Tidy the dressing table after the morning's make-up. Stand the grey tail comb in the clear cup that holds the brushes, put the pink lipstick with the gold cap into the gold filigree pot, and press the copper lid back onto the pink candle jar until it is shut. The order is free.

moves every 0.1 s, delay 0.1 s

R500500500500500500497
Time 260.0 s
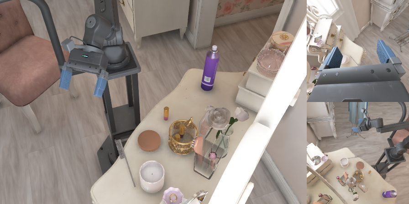C552 R453669392478554419404504529094

R507504497500495503500
R518509493501487509492
R529515491501478514500
R537520492501472516496
R541524498502470517500
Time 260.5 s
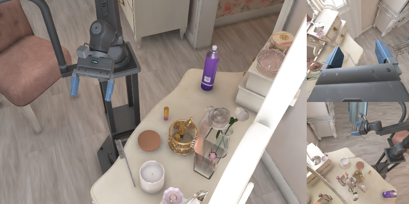C552 R462674390489552415401489506082

R542527504503469517495
R542528509503468515500
R541530514503468514496
R539531519503469513500
R538533522504469512496
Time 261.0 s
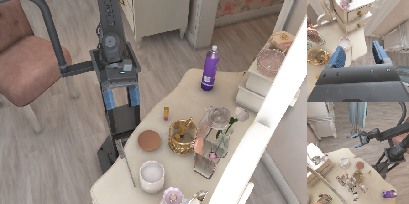C552 R486690396525558422425461447073

R536534525505469511500
R533535528506469510496
R531534529506470508500
R528535530507471507496
R525535531508471506500
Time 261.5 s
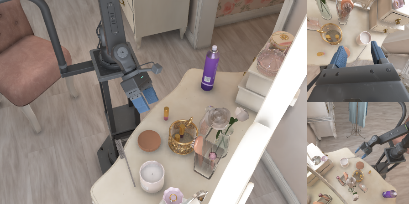C552 R502707409549569447468458415061

R522535531509471506497
R519535531509472505500
R516535530510473503496
R513535530512474502500
R510534529513475502496
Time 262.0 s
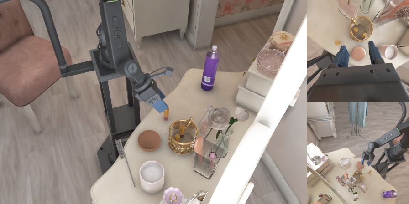C552 R513726426559580489519472406054

R506536528514478501500
R502538526515483501500
R499534522513490502500
R498525516510496502500
R498515509506499501500
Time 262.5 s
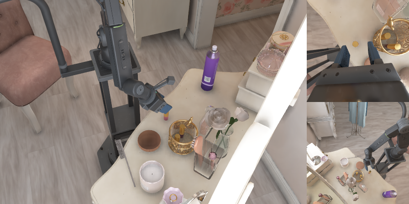C552 R514744440554580527548496413050

R499507503503500501497
R499502500501500500497
hold
hold
hold
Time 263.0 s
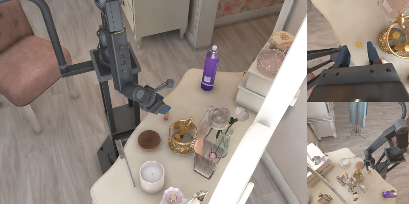C552 R514747441554579530549500413047

hold
R505505503500500500486
R509511506500501500484
R510513507
R509511505
R508510504
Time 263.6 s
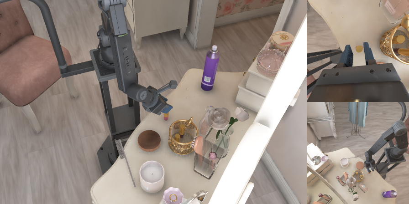C552 R517751443554579530548500412031

R506509504
R503506503
hold
hold
R500500500500500501484
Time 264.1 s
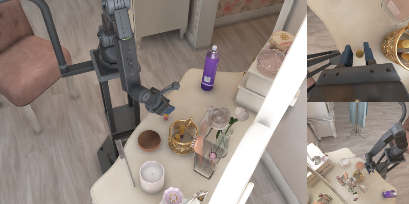C552 R519754445554579530548500412031

hold
hold
hold
hold
hold
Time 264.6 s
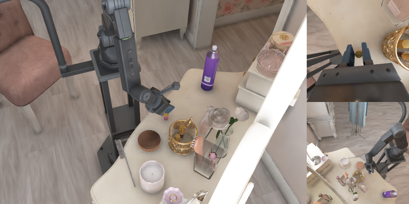C552 R519754445553579530548500412021

hold
hold
R501485496500502499500
R502469493499505499500
R502458489499507500500
R503455486500509500500
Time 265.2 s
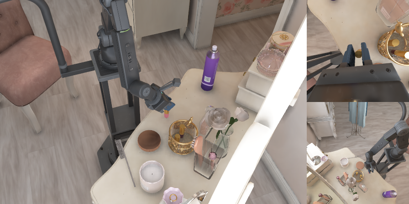C552 R520746443555579526544499410020

R505461479501511500500
R506472473501514500500
R507485465500516499500
R508493459500518499500
R509498458500518500500
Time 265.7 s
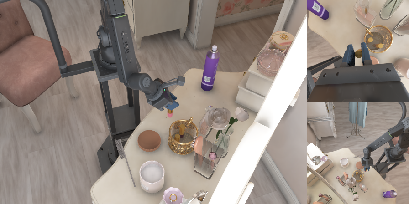C552 R523730428560579513521500402020

R508500460500516500500
R506500469499513500500
R504500479499509500500
R502500489500505500500
R501500496
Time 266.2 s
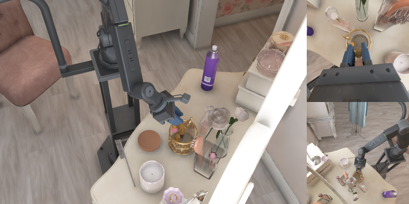C552 R526730412562579498496500400020

hold
hold
hold
R511501500500501500500
R521502499500502500500
R524506498499502500500
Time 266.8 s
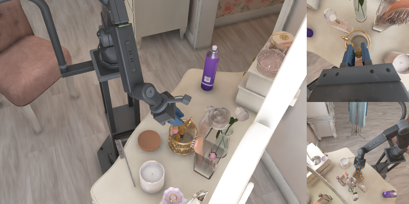C552 R528730411562579497496500400020

R520511498499502500500
R511519499
R504526499
R501529500
R500528500
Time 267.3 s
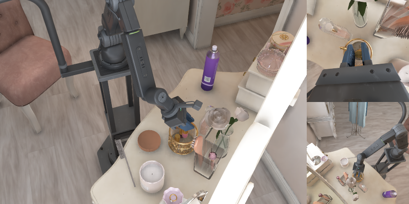C552 R537740411561579495493499400020

R499522500
R499516500
R500513500
R500511500
R500510500
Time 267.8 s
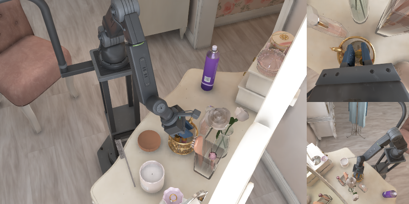C552 R537750411561579495493499400020

R500510501500500500510
R500506500500500500505
R500502500
hold
hold
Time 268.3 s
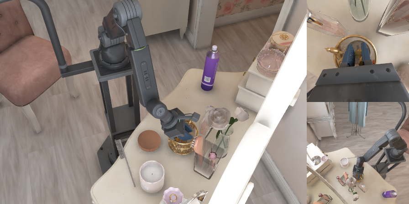C552 R537753411561579495493499400022

hold
hold
hold
R491488501
R480476502500501500513
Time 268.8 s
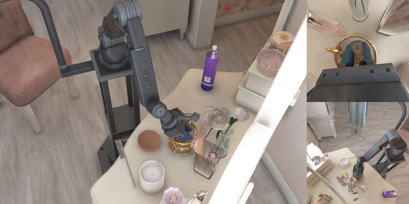C552 R536753411561579495493499400025

R469470503498505500500
R461471504496509499529
R453482507496513500500
R449496509498516502534
R449511510501517504500
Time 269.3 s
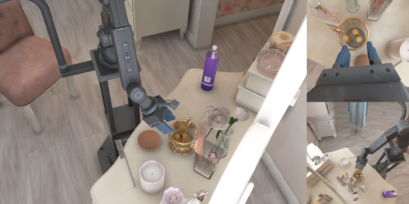C552 R516740413560578482478495403051

R452522509503516506532
R463534506505513507500
R477540503506509507520
R491536500506504505500
R500525498504500503500
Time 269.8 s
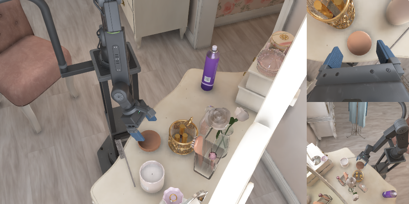C552 R497756416546586476456498410093

R503513498502499501500
R502505499
hold
hold
hold
R504508498
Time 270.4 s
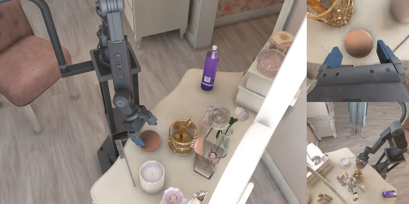C552 R498760415546586478457500410093

R508516496501500500500
R509517496
R508514497
R506511497
R505510497
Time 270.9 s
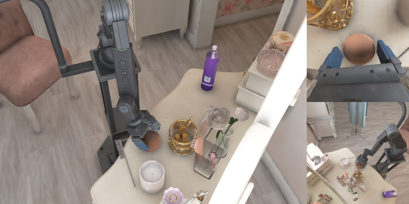C552 R501766414545587479457501410093

R503506498
hold
hold
R500500500500500501487
hold
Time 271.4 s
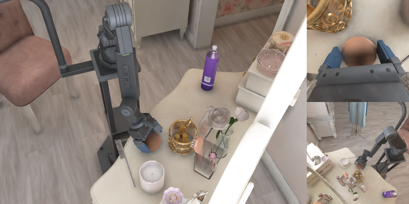C552 R503769413545587479457500410093

hold
hold
hold
hold
hold
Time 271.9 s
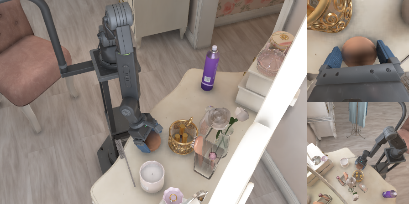C552 R503769413545587479457500410091

hold
R500486499
R501472496
R502462490500501500500
R505459484500502499500
R507459475500502499500
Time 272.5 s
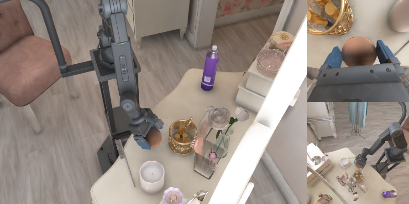C552 R504754409545587478456500410091

R509463469500502499500
R509472466500503500500
R509481466500503500500
R508490472500503500500
R506496479
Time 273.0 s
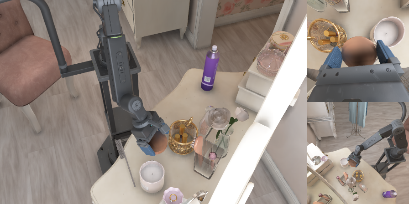C552 R509741392544587476452500412091

R504499489
R501500496
hold
hold
R500500500
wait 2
R495500487498500497500
